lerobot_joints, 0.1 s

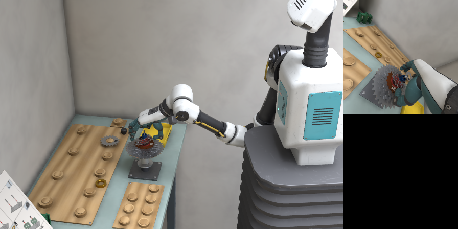R joints 7 7 119 -6 -82 8, 468 -295 141, 10 -12 -99, 98 -16 12, 67, tips 16 17 107, 21 98 126, 4 100 125, -10 40 66, -21 39 60. Torso joints 366. Base. Camera 495 1291 1208, -6 -85 -52, -100 7 0
{"j1.pos": 7.1, "j2.pos": 6.9, "j3.pos": 118.5, "j4.pos": -5.8, "j5.pos": -81.6, "j6.pos": 8.0, "grip.pos": 70, "thumb_x.pos": 16.1, "thumb_y.pos": 16.9, "thumb_z.pos": 106.7, "index_x.pos": 21.1, "index_y.pos": 98.2, "index_z.pos": 125.8, "middle_x.pos": 4.1, "middle_y.pos": 99.7, "middle_z.pos": 125.4, "ring_x.pos": -9.9, "ring_y.pos": 40.0, "ring_z.pos": 66.4, "little_x.pos": -21.2, "little_y.pos": 39.0, "little_z.pos": 60.0, "t1.pos": 366.0, "forward.pos": 0.0, "left.pos": 0.0, "turn_left.pos": 0.0}

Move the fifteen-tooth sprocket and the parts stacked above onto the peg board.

{"j1.pos": 7.4, "j2.pos": 7.2, "j3.pos": 118.0, "j4.pos": -5.6, "j5.pos": -81.4, "j6.pos": 8.2, "grip.pos": 70, "thumb_x.pos": 15.8, "thumb_y.pos": 16.4, "thumb_z.pos": 107.2, "index_x.pos": 21.0, "index_y.pos": 98.0, "index_z.pos": 125.6, "middle_x.pos": 4.1, "middle_y.pos": 99.8, "middle_z.pos": 125.5, "ring_x.pos": -9.9, "ring_y.pos": 40.0, "ring_z.pos": 66.5, "little_x.pos": -20.9, "little_y.pos": 39.0, "little_z.pos": 60.1, "t1.pos": 366.0, "forward.pos": 0.0, "left.pos": 0.1, "turn_left.pos": 0.0}
